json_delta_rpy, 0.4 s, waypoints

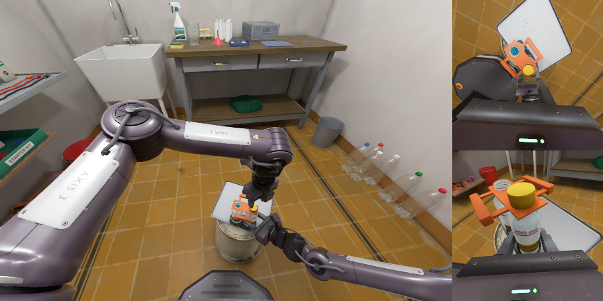R 412 -110 469, 66 56 -49, 65 -76 0, 50. L 406 -112 630, 0 0 -100, 50 -86 0, 42. Base. Camera 136 -2 1149, 72 0 -69, 0 -100 0

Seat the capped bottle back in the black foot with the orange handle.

{"right": {"position": {"x": 0.0, "y": -0.5, "z": -6.4}, "rotation": {"roll": 0.1, "pitch": -0.1, "yaw": 0.0}, "grip": 0.42}}
